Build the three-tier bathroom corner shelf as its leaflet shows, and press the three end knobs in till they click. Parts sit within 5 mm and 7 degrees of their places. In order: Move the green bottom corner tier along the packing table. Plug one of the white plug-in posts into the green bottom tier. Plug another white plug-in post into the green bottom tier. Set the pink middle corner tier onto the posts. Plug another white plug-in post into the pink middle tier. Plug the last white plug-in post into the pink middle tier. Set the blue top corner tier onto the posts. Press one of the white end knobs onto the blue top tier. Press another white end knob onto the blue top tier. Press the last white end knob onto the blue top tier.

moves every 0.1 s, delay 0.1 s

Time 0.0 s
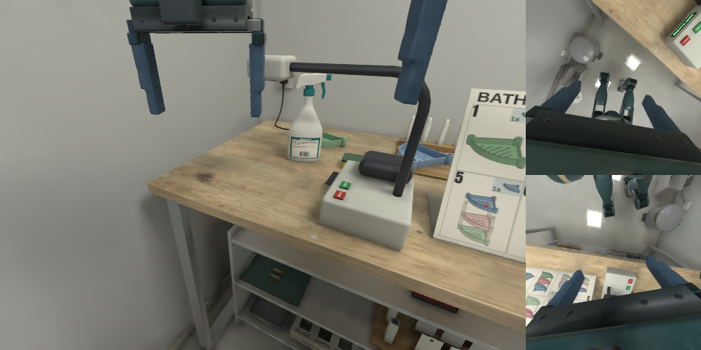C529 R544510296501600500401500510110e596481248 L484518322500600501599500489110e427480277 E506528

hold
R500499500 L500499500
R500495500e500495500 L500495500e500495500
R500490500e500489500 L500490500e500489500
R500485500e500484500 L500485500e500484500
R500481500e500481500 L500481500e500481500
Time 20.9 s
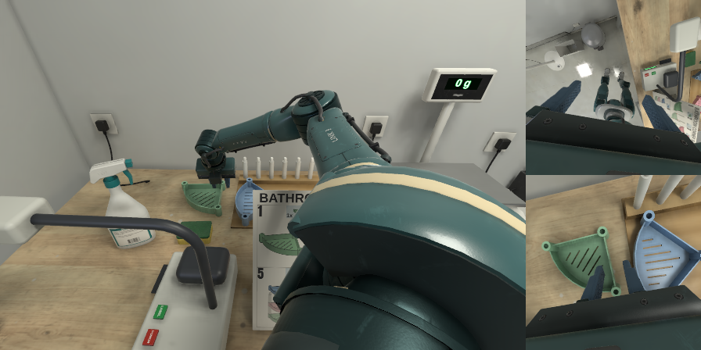C535 R469620415500588547600499503034e529541356 L408515254500600500553500585110e424477183 E442534

R519485532519503500500
R520484533519503500500
R520484532519502500500
R521484532519502500500
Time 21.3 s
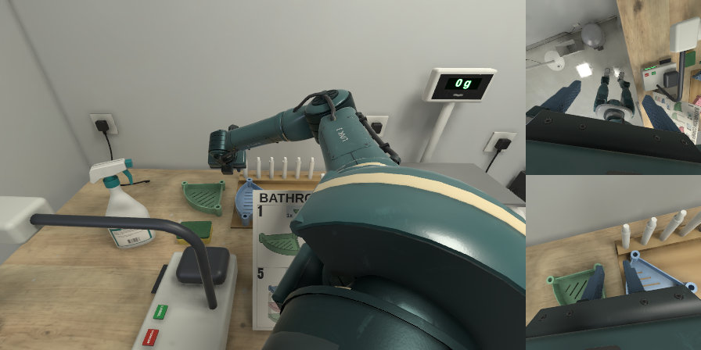C535 R478613429502572570600498499034e535541356 L408515254500600500553500585110e424477183 E442534

R519485530518502500500
R515487524514502500500
R511491517510502500500
R506495509506501500500
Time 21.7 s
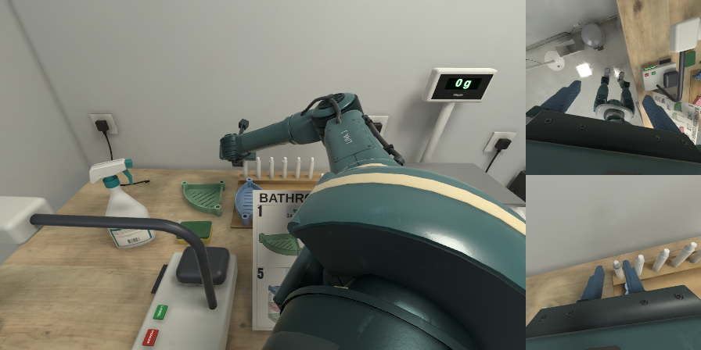C535 R484608439504556583600499496034e537543356 L408515254500600500553500585110e424477183 E442534

R502498503
hold
hold
R500510503
R500521507
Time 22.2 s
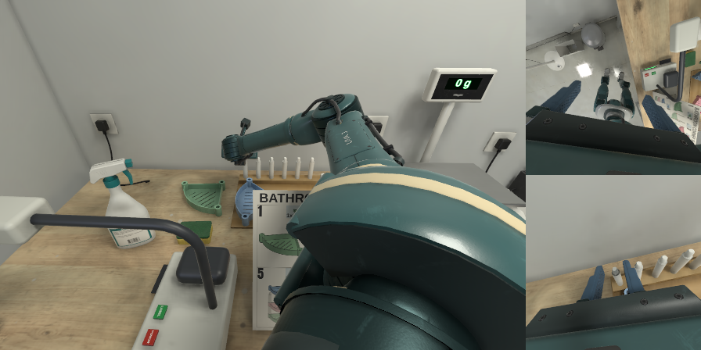C535 R485608440504554584600499496034e536543356 L408515254500600500553500585110e424477183 E442534

R500527510
R500527510
R500525509500500501500
R500520507
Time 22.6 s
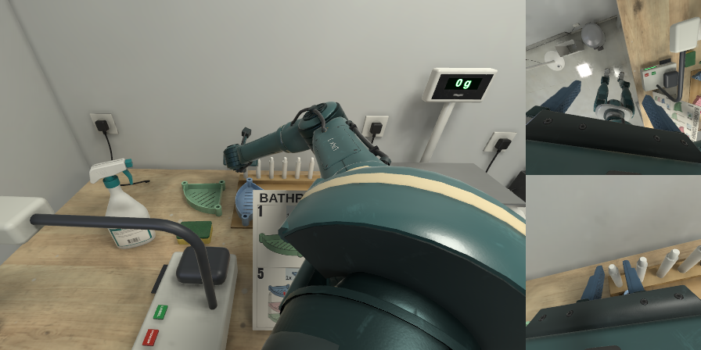C535 R485619444504554584600499496034e529549356 L408515254500600500553500585110e424477182 E442534

R500512504
hold
hold
R500500500500500500466
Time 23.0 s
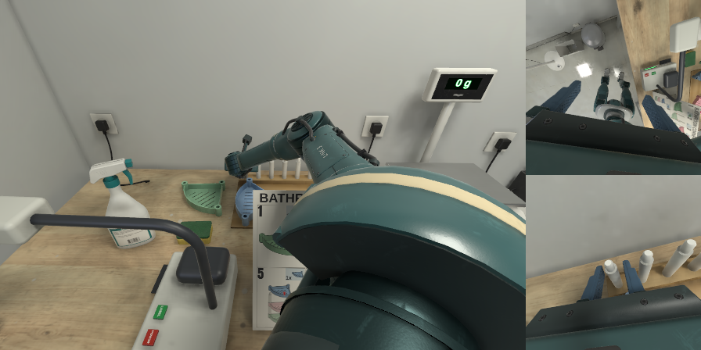C535 R485624446504554584600500496034e526551356 L408515254500600500553500585110e424477183 E442534

hold
hold
hold
hold
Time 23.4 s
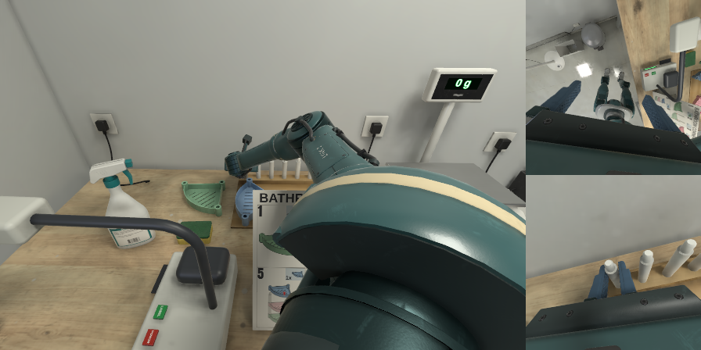C535 R485624446504554584600500496017e526551356 L408515254500600500553500585110e424477183 E442534

hold
R500498500
R500490500
R499480499
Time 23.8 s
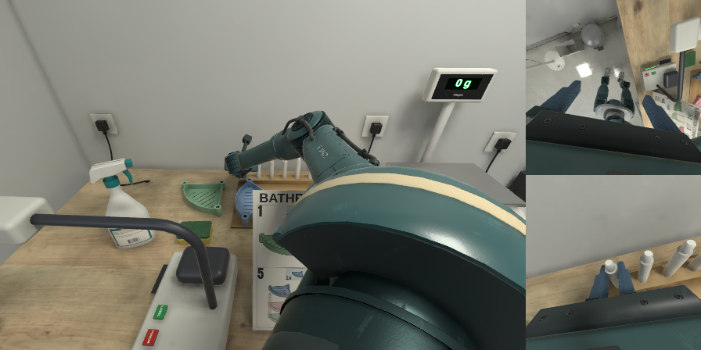C535 R485622446504554584600500496017e527550356 L408515254500600500553500585110e424477183 E442534

R491475493500498500500
R481475487500495500500
R470476481501492500500e505487501
R462477477501490500500e500487501
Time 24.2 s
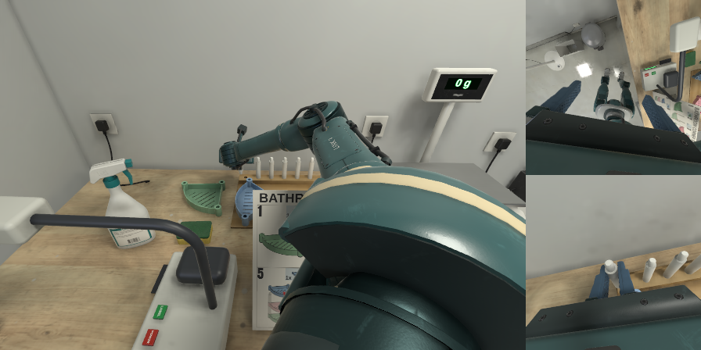C535 R477611441498554584600500503017e531545356 L408515254500600500553500585110e424477183 E442534

R455485476500488500500
R450495477499487500500
R449505480499486500500
R448510481500485500500
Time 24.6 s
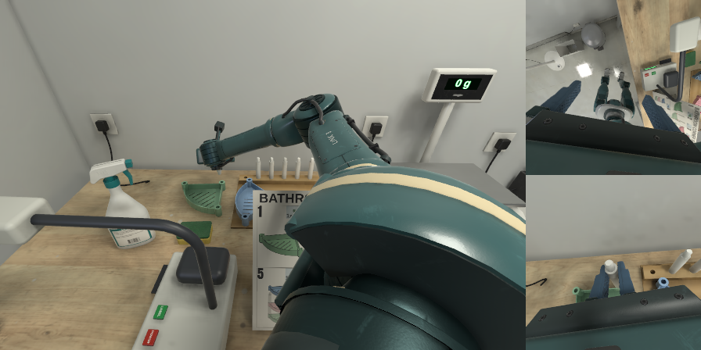C535 R456608431482554582598500522017e526544356 L408515254500600500553500585110e424477183 E442534

R450512481500485500500e475503498
R453511482500485500500e474505498
R462509486500487500500e479505498
R472508489500490500500
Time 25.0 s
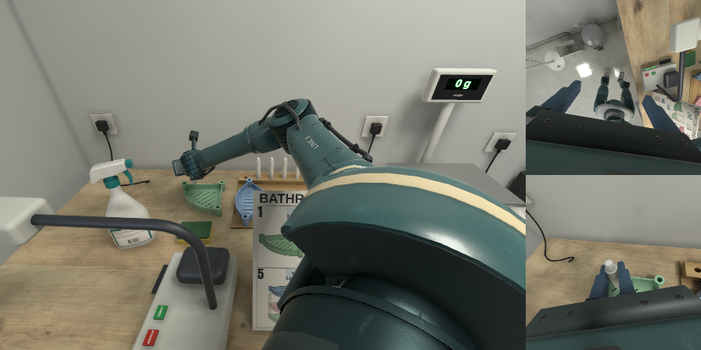C535 R437613423465554576591499542017e515545356 L408515254500600500553500585110e424477183 E442534

R486503494
R496501498
hold
hold
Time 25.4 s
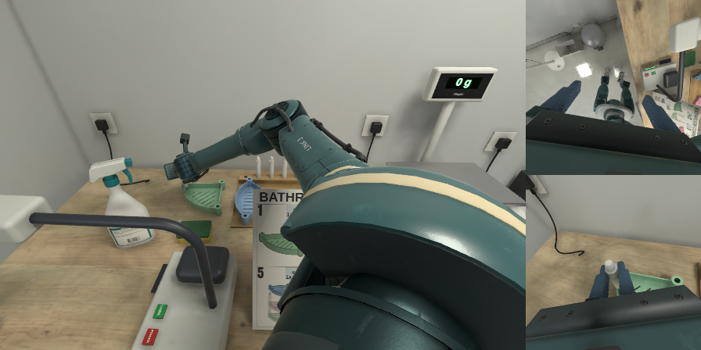C535 R433613422461554575589500546017e513546355 L408514254500600500553500585110e424477183 E442534

R497501507
R494502513
R491503518
R490504520
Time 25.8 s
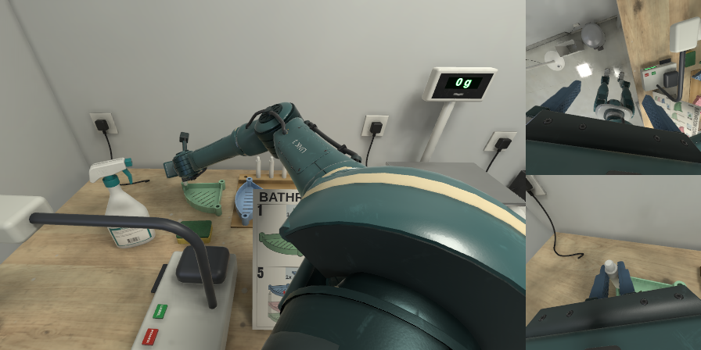C535 R431614427462554575589499546017e509548354 L408514254500600500553500585110e424477183 E442534

R490503518
R493502514
R496503508
R499506503
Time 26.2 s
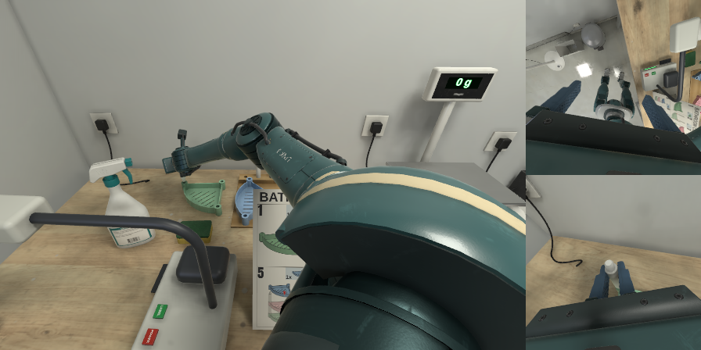C535 R427616433462554575589499546017e501551351 L408514254500600500553500585110e424477183 E442534

R500508500
R500510500
R500511500
R500508500
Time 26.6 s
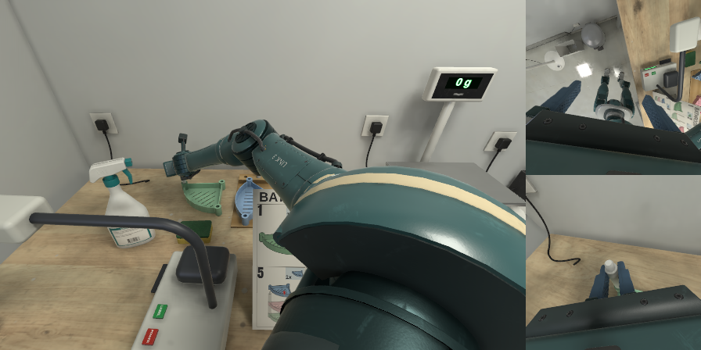C535 R427620433462554575589499546017e500555350 L408514254500600500553500585110e424477183 E442534

R500505500
hold
hold
hold
R500501500500500500517
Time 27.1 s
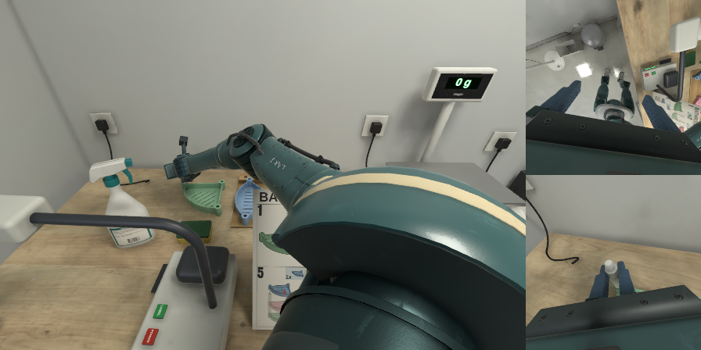C535 R427621434462554575589499546017e499555350 L408514254500600500553500585110e424477183 E442534

hold
hold
hold
R500495498
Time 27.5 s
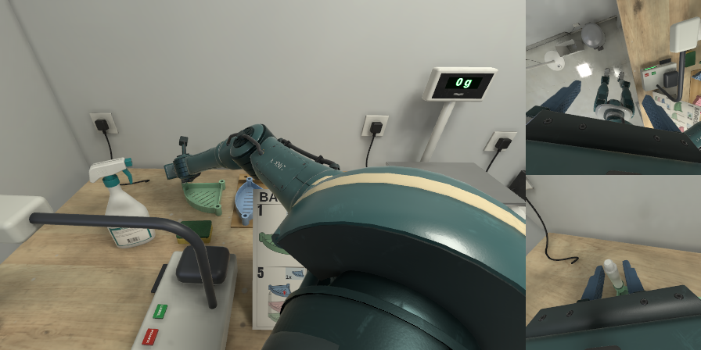C535 R427621433462554575589499546034e499555350 L408514254500600500553500585110e424477183 E442534

R502486495e509483505
R505476492
R508468490
R515467491499501500500
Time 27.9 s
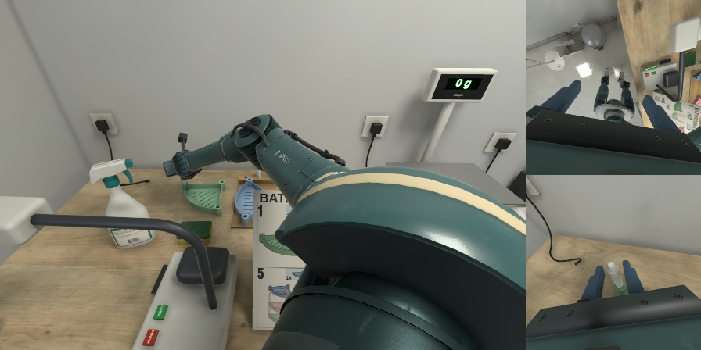C535 R429614431462554575589499546034e506547353 L408515254500600500553500585110e424477183 E442534

R527470497497503499500
R539479503495506498500
R547489508494508498500
R550496510494508498500
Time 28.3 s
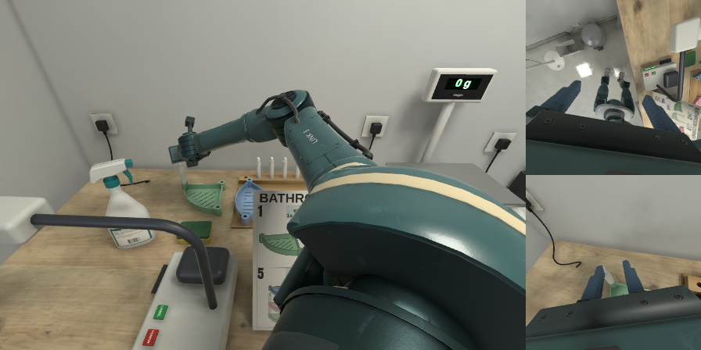C535 R442603430467558575592500540034e522540356 L408515254500600500553500585110e424477183 E442534

R551498511493508498500
R551500510493509498500
R551501510494509498500
R551503510494509498500
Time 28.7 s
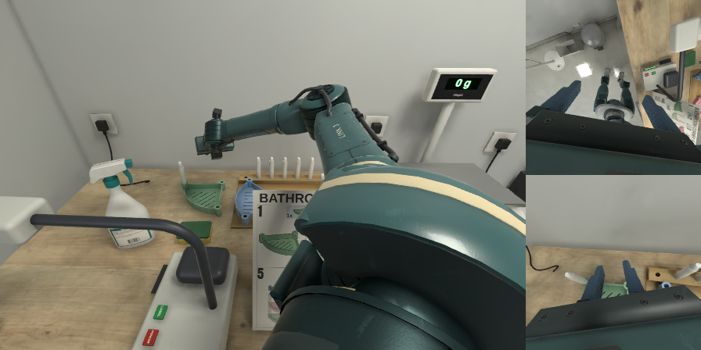C535 R464602434479566572596501528034e536539356 L408515254500600500553500585110e424477183 E442534

R551505510493508498500
R550508509493508498500
R548510509494508498500
R540510508495507499500
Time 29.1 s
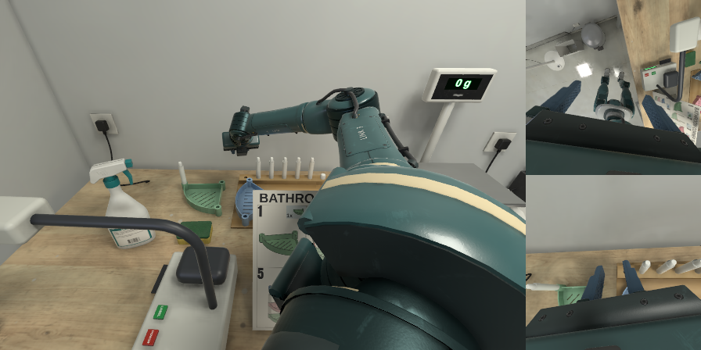C535 R486605438489573567599500516034e546540354 L408515254500600500553500585110e424477183 E442534

R531509506496506499500
R519506503
R508503501
hold
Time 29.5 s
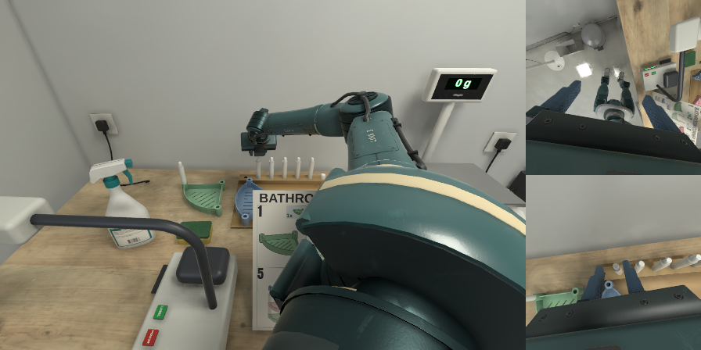C535 R498608441495576565600500509034e549541353 L408515254500600500553500585110e424477183 E442534

hold
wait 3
R499499501
hold
hold
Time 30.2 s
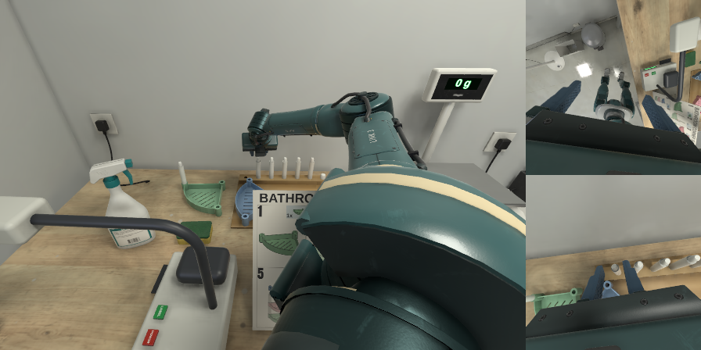C535 R498608441495576565600499509034e548541353 L408515254500600500553500585110e424477183 E442534

hold
R500511502500501500500
R500522505
R500528507
R500528507
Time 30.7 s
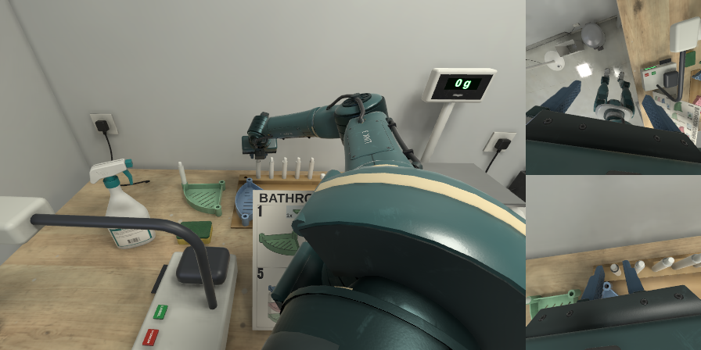C535 R498614442495576565600500508034e544543354 L408515254500600500553500585110e424477183 E442534

R499526507
R499521506
R500512503
R500504501
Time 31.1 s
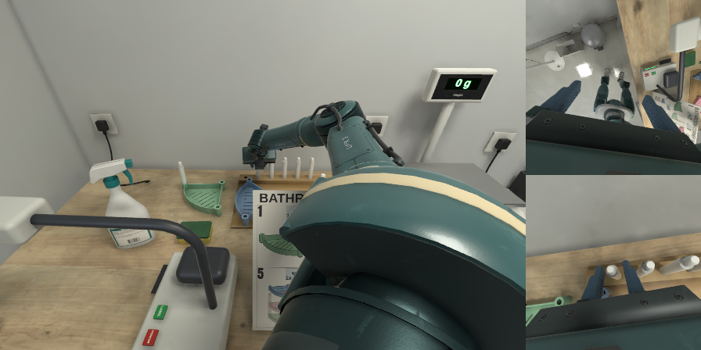C535 R497624445495576564600499508034e538547355 L408515254500600500553500585110e424477183 E442534

hold
R500500500500500500466
hold
hold
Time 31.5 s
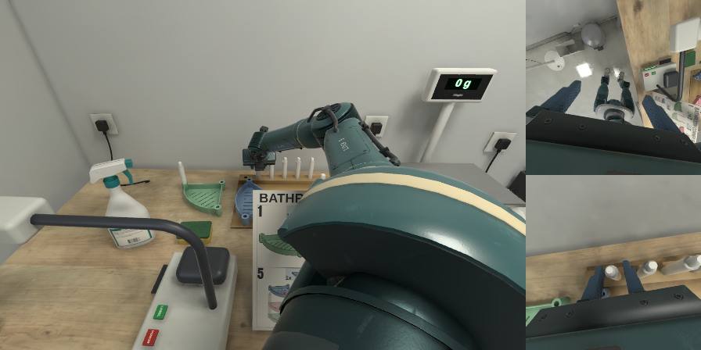C535 R497625445495576564600500508027e537547355 L408515254500600500553500585110e424477183 E442534

hold
hold
hold
R500498500
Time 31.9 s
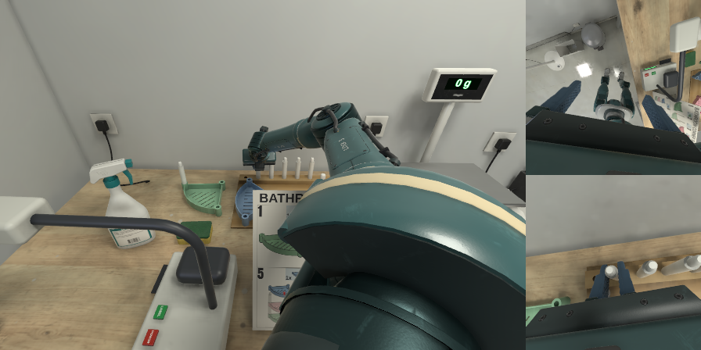C535 R497625445495576564600500508017e537547355 L408515254500600500553500585110e424477183 E442534

R500491500
R500482500
R499475497499501500500
R495471494
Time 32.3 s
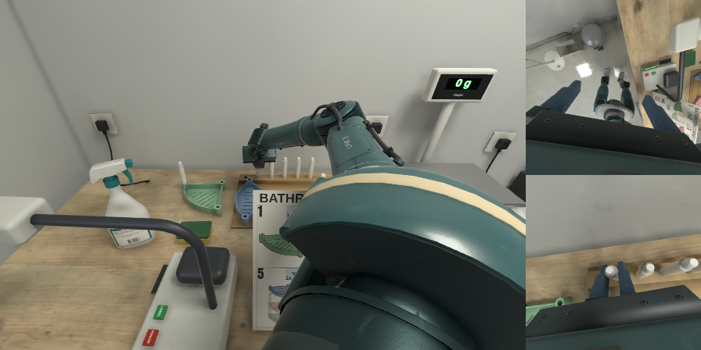C535 R497619445495576564600499508017e541544355 L408515254500600500553500585110e424477183 E442534

R488467490500501500500
R479468486500501500500
R468479483
R460493481500498500500
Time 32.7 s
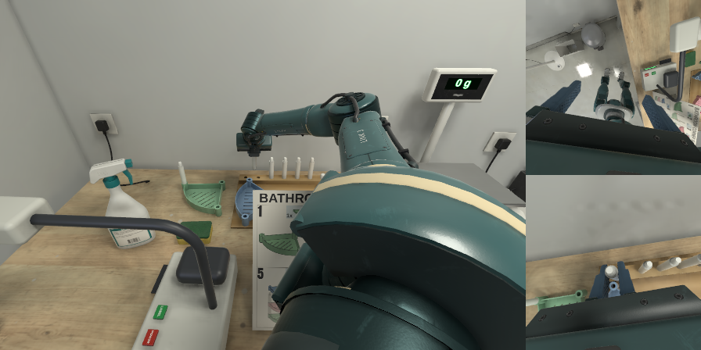C535 R490606440496576564600500506017e542541355 L408515254500600500553500585110e423477183 E442534

R457503479501497500500
R460510477501498500500
R465516475
R471519475e480501501
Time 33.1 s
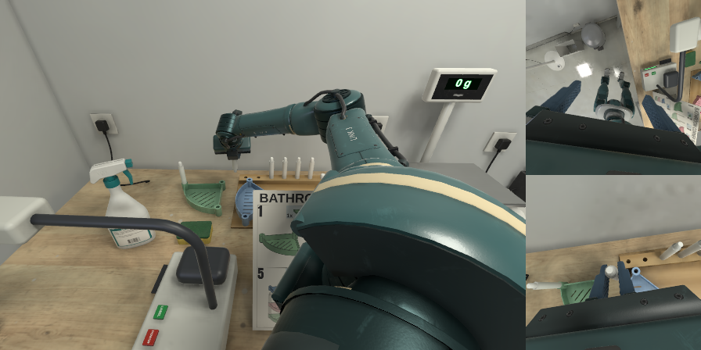C535 R473608430494576565600500509017e534541356 L408515254500600500553500585110e424477183 E442534

R479518479499499500500
R487513484
R494508491499500500500
hold
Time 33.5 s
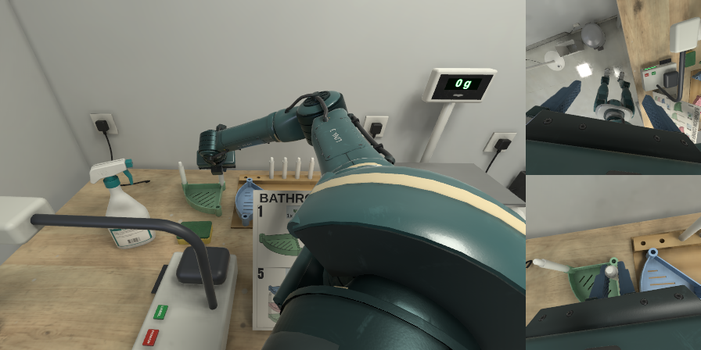C535 R465615422494576564599500510017e529542356 L408515254500600500553500585110e424477183 E442534

hold
hold
R500501507
R499502514
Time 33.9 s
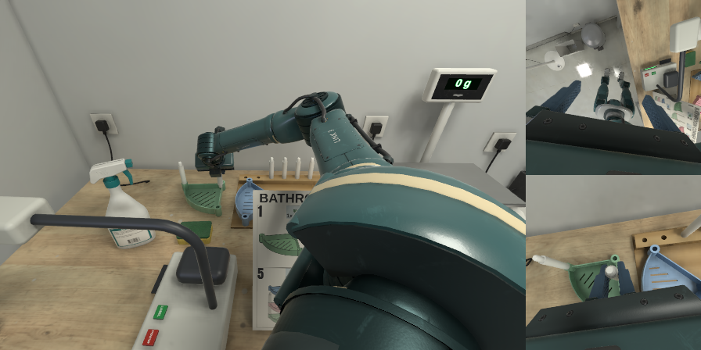C535 R464615422494577564600500510017e528542356 L408515254500600500553500585110e424477183 E442534

R498502520
R498502523
R498502521
R498503516
